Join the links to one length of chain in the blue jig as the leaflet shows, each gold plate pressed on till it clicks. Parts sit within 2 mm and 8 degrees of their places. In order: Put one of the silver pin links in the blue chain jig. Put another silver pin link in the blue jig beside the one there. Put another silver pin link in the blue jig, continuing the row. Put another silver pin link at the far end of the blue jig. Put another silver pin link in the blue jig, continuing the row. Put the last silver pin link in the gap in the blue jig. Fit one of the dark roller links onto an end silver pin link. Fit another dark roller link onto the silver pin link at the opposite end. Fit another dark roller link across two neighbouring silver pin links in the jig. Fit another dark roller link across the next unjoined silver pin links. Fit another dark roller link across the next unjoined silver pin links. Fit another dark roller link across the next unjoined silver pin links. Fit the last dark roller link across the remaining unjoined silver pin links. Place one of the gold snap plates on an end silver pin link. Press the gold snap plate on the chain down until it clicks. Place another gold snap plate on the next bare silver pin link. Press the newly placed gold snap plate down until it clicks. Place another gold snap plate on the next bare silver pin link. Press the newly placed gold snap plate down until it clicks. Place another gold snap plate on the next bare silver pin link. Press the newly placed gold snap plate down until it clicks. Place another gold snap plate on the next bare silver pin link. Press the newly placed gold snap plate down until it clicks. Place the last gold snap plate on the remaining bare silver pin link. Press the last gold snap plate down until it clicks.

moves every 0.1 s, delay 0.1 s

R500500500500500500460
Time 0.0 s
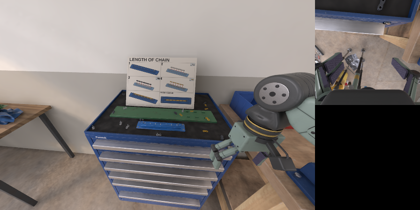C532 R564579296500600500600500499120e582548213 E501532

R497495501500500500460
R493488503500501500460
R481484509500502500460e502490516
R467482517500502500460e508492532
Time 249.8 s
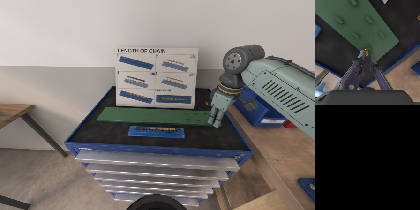C537 R563576329505600504576494565010e587546246 E499537

R500503500
hold
R500501500
hold
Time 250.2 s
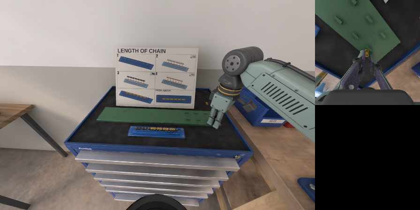C537 R563577329505600504576494565010e588546246 E499537

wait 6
R500502500
R500503500501500499500
hold
hold
R500502500499500501500
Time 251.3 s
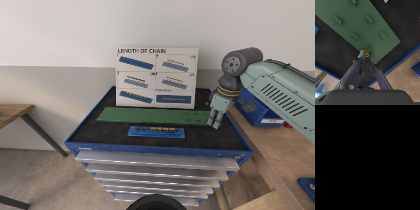C537 R563578329506600505576492565010e588547245 E499537

hold
R500502500498500501500
R500502500498500501500
R500502500499500502500
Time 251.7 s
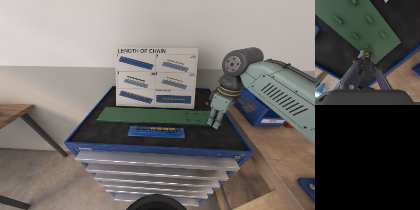C537 R563578329504600504576494565010e588547246 E499537

R500501500499500501500
hold
hold
R500501500500500500500
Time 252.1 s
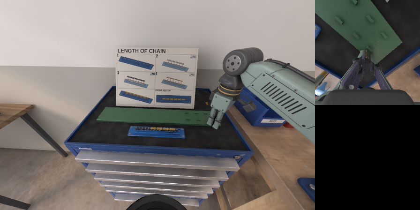C537 R563578329503600502576497565010e588547246 E499537

hold
R500501500500500500490
hold
hold
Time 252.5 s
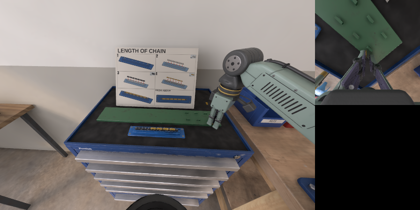C537 R563578329503600502576497565008e588547246 E499537

hold
hold
hold
hold
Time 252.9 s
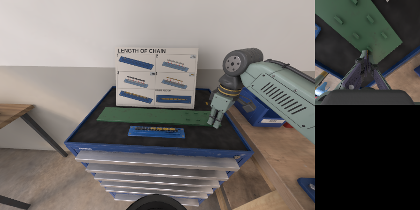C537 R563578329503600502576497565001e588547246 E499537

hold
hold
hold
R501496500
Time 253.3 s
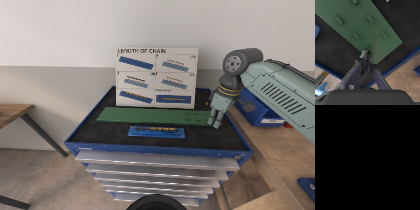C537 R563578329503600502576497565001e588547246 E499537

R500493498
R498495488499500501500e498495490
R498500479498500502500e496493479
R498505481498500502500e496493478
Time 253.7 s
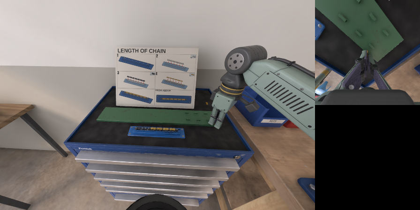C537 R563576325502600501576498565001e588546245 E499537

R498508488499500502500e497495484
R499507495e499498492
R500504498
R500504500
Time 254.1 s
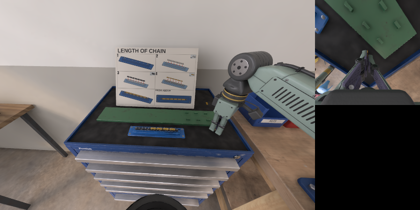C537 R562579321500600500576500565001e586544238 E499537

R500505501
hold
R500502500
hold
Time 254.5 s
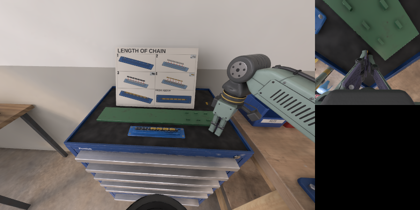C537 R562581321500600500576500565001e587545238 E499537

hold
R500500500500500500510
hold
R500500500500500500506
R499501502
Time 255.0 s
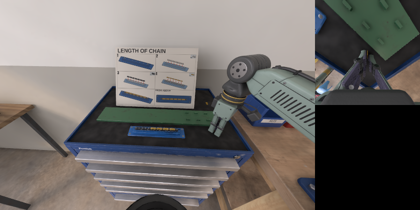C537 R562581321500600500576500565010e587545238 E499537

R497501505
R495501506
R495500506
hold
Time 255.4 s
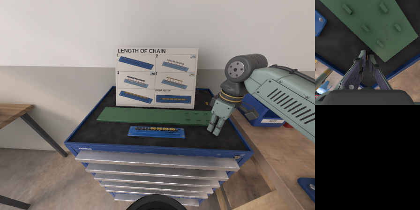C537 R561581322500600500576500565008e587545239 E499537

R499500501
hold
hold
R500500500500500500493
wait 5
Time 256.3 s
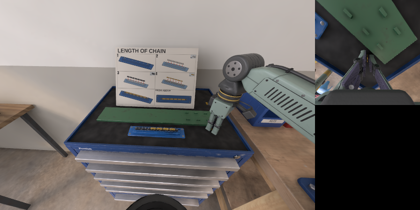C537 R561581323500600500576500565008e587544240 E499537

hold
hold
hold
hold
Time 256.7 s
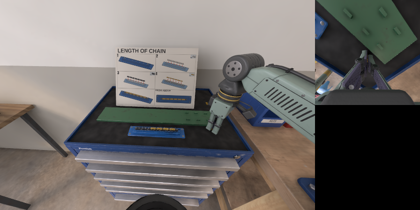C537 R561581323500600500576500565001e587544240 E499537

hold
hold
R500498500
R500494500
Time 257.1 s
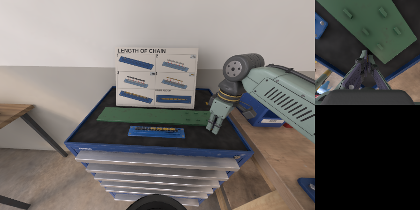C537 R561581323500600500576500565001e587544240 E499537

R496489502500503499500
R490484506502509497500
R483485510503517495500e496490514
R476489514504524493500e500499527
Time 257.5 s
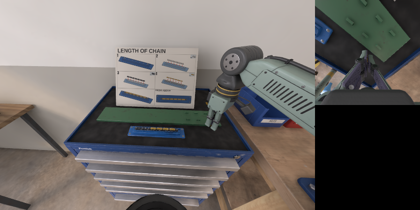C537 R558575325503600502581497558001e585541242 E499537

R472495517504528491500e501504538
R471498518503529491500e498503545
R472500517503528491500e493497544
R477502514502524492500e489491536
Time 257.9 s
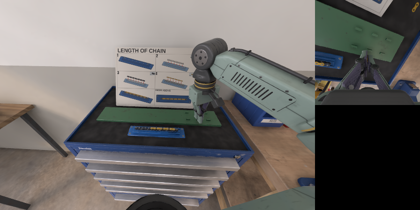C537 R546573332517599503596483520001e585541257 E499537

R482503510501518494500e489491527
R487504507500513496500e493496520
R493504504500508498500e497501513
R497503502
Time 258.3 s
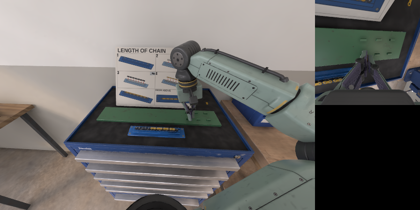C537 R539574336525597499597475496001e581538270 E499537

hold
hold
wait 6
R500502499
R500504499
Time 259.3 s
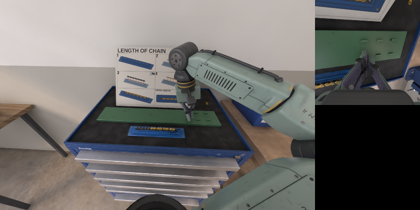C537 R538575336526597498597474495001e580538271 E499537

R500504500
R500503500500500501500
R499502500
R500502500
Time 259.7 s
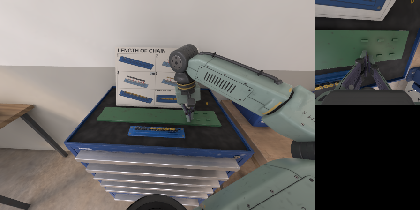C537 R538576336525597498597475495001e581539271 E499537

R500502500
hold
hold
R500501500500500500514
hold
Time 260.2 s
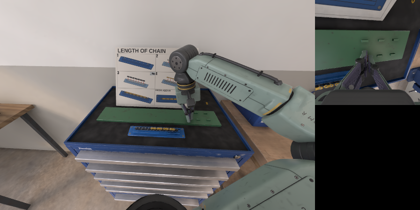C537 R538577336525597498597475495001e581539271 E499537

hold
hold
hold
hold
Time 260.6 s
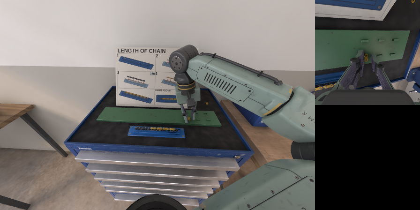C537 R538577336525597499597475495020e581540271 E499537

R500501500500500504500
R501501500501500510500e506508491
R501501500501500515500e508507483
R501500500501500517500e508509482
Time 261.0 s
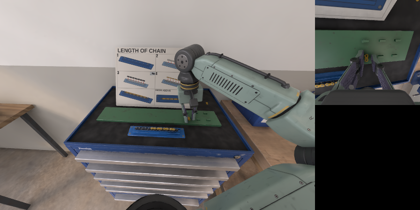C537 R538577336515599499599485495020e582541269 E499537

R501500500501500514500
hold
hold
hold
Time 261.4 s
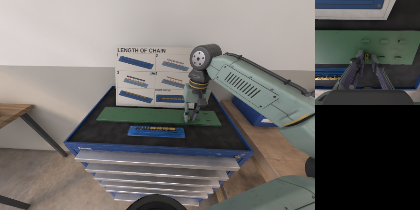C537 R539577336500600500600500495020e585545264 E499537

hold
R500500500500500500480
hold
hold
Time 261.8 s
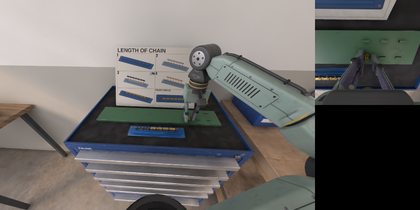C537 R539577336500600500600500495017e585545264 E499537

hold
hold
hold
hold
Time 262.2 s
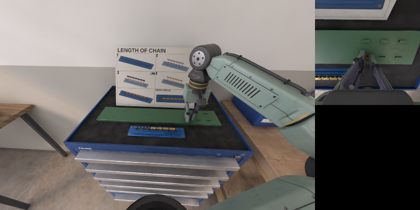C537 R539577336500600500600500495010e585545264 E499537

hold
hold
R500496500
R498492499499498500500
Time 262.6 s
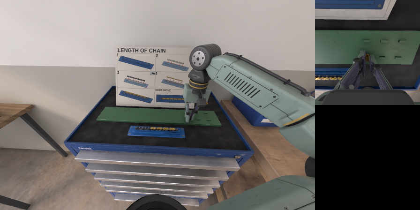C537 R539577336500600500600500495010e585545264 E499537

R487487496499488500500
R476485493499478501500
R470488491499471501500e496497514
R470493490499470501500e493488508
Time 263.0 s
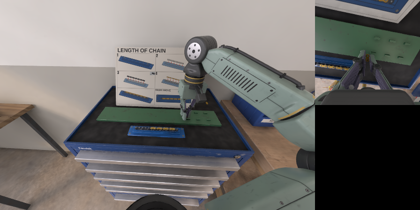C537 R532571334499600499599501517010e584544268 E499537

R469496490499470501500e493490509
R469497490499470501500e494499517
R468498490499469501500e494505524
R468499490498469501500e493506526
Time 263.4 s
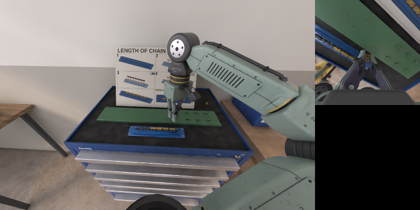C537 R518569330499600498581502559010e581541273 E499537

R469501490498470501500e491505527
R470501491499470500500e489497521
R469502490499470500500e487490516
R469503490498470500500e486494520
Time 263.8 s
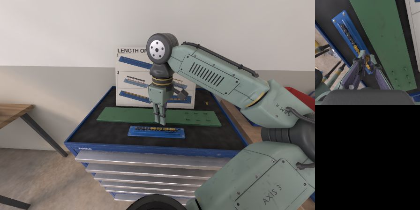C537 R505570325501600496547503588010e577542283 E499537

R473505492498473500500e487502524
R478506494499478501500e490506522
R484506495500485501500
R490505496500490500500
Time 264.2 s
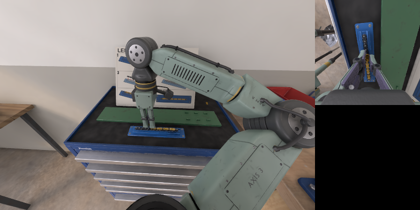C537 R494572322503600494511505599010e572542292 E499537

R495504498
R498503500
R500501500500500500500
hold
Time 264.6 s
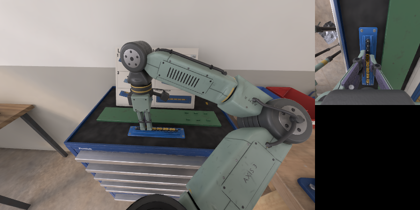C537 R492574321503600495506505600010e570543295 E499537

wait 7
R500502500
R500504500501500499500
R500504500
R500502500
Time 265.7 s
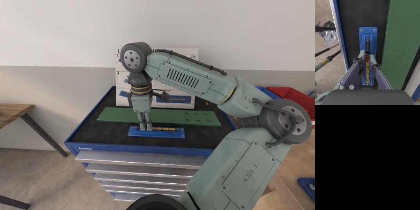C537 R492574321504600495505505600010e570543295 E499537

R500501500
hold
hold
hold
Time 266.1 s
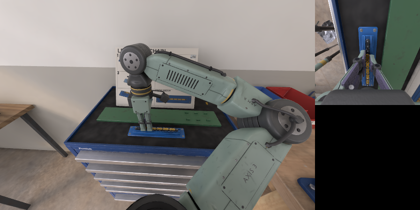C537 R492575321504600496505504600010e570543295 E499537

R500500500500500499510
R500500500500500499505
hold
hold
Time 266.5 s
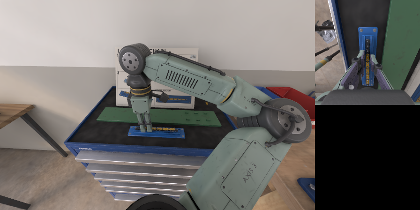C537 R492575321505600496505504600015e570543296 E499537

R500500500500500501500
R500497500502500503500
R500494500504500505500
R500495499504500504500
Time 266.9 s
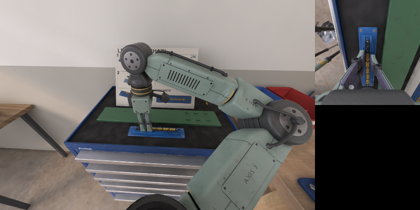C537 R492574321502600498505502600015e571543295 E499537

hold
R500500500
hold
R500500500500500500494
hold
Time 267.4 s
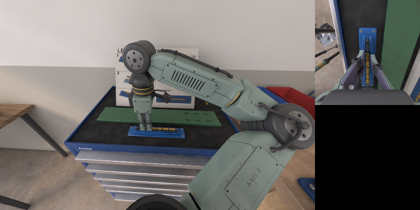C537 R492573321500600500505500600015e572544294 E499537

hold
hold
R500501500
R500502500
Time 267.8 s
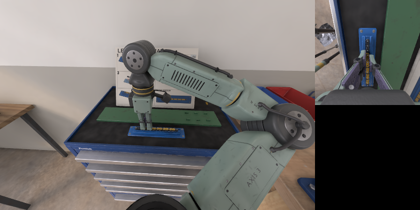C537 R492573321500600500505500600008e572544294 E499537

R500504500
R500507500
R500509500
R500511500
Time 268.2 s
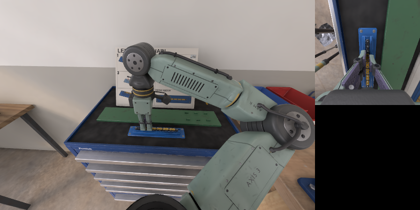C537 R492575321500600500505500600008e573545294 E499537

R500514500e502504498
R500515501
R501513501
R501508501
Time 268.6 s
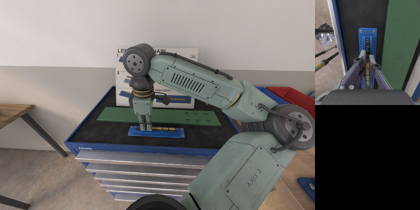C537 R492575321500600501505499600007e573545294 E499537

R501502501
R500497500
R500493500
R500493500
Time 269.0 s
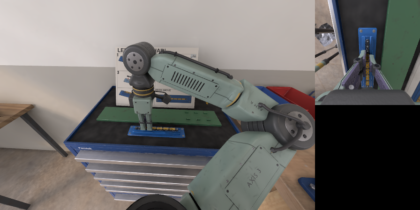C537 R492574321500600500505500600008e572544293 E499537

R500496500
hold
R500499500
hold
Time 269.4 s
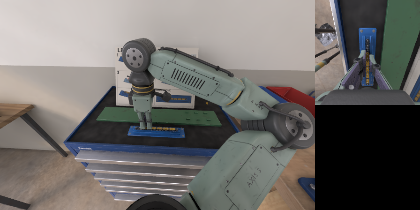C537 R492572321500600500505500600007e572544293 E499537

hold
R508497502500504500511
R518494505500511500500
R532493509501520500500e515497473
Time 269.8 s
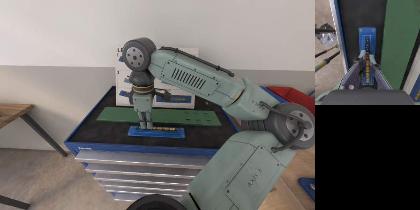C537 R494572321500600500508500600008e573544293 E499537

R545494512501528499500e519497463
R551496513501531499500e518499462
R553497514501532499500e515499463
R553498514501533499500e512498465
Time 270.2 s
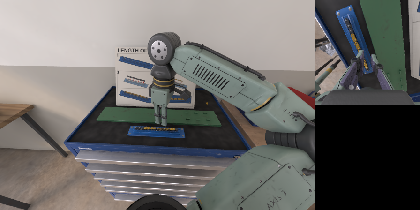C537 R511569326500600501543499590019e580543279 E499537

R552499513501533499500e509498469
R553500514501533498500e506497473
R553501514501533498500e503496477
R552502514501533498500e502495481
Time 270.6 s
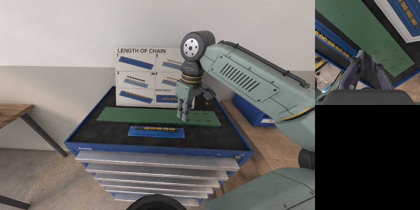C537 R533569332502600502581497559018e584543266 E499537

R552502514501532498500e500494486
R551503515501532498500e499494491
R550504518500531498500e498495499
R543505527500526498500e496496512
